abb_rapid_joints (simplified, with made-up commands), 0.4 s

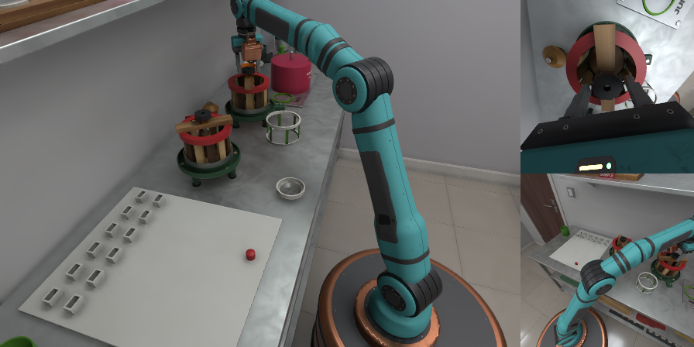R joints 70 25 59 0 96 -158, 346 -782 1037, -1 1 -100, -100 4 1, 63. Base. Camera 600 414 1499, -18 -76 -62, -97 25 -2
MoveAbsJ [69.9,24.8,59.0,-0.2,96.4,-157.9], v10, fine, tool0;
g_MoveTo 62.8;
Set_base [0.0,0.0,0.0];

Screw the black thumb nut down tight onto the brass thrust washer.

MoveAbsJ [69.9,24.9,58.8,-0.2,96.6,-158.0], v10, fine, tool0;
g_MoveTo 22.8;
Set_base [0.1,-0.2,0.0];
